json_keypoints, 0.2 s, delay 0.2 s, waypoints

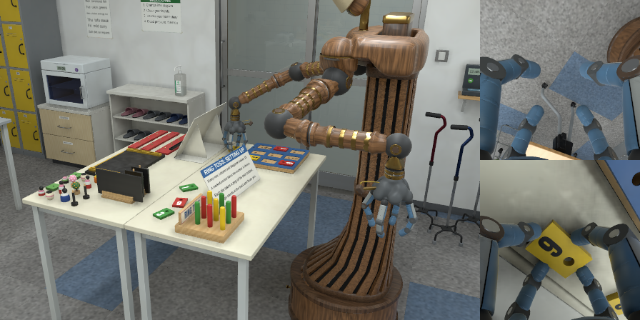R 796 -301 778, 0 0 -100, -6 100 0, 77, tips 0 -47 179, 34 0 179, 0 50 178, -37 0 179. L -225 738 995, 0 0 -100, 97 -23 0, 80, tips 0 49 179, 49 0 179, 0 -50 179, -50 0 179. Base. Camera -314 2165 1755, 37 -85 -37, -92 -40 1
{"right": {"points": [796.4, -300.7, 898.3, 799.3, -349.3, 778.2, 793.2, -252.0, 778.3], "thumb": [0.0, -47.5, 178.6], "index": [34.0, -0.3, 178.6], "middle": [-0.1, 49.6, 178.5], "ring": [-37.1, -0.2, 178.5]}, "left": {"points": [-224.5, 737.4, 1115.3, -176.4, 726.4, 995.1, -273.5, 748.9, 995.5], "thumb": [0.0, 49.5, 179.0], "index": [49.1, 0.0, 178.8], "middle": [0.0, -49.7, 178.9], "ring": [-49.7, 0.0, 178.9]}, "base": [0.0, 0.0, 0.000]}

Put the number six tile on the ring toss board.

{"right": {"points": [744.9, -308.5, 945.3, 738.0, -349.6, 825.5, 751.5, -268.2, 825.2], "thumb": [0.0, -39.9, 176.1], "index": [22.1, -0.3, 173.4], "middle": [0.0, 38.0, 174.9], "ring": [-26.6, -0.2, 174.3]}, "left": {"points": [-225.1, 737.4, 1115.5, -177.2, 726.6, 995.2, -274.0, 749.6, 995.7], "thumb": [0.0, 49.3, 179.6], "index": [49.5, 0.0, 178.9], "middle": [0.0, -49.4, 178.9], "ring": [-49.4, 0.0, 178.9]}, "base": [0.4, 0.6, 0.001]}
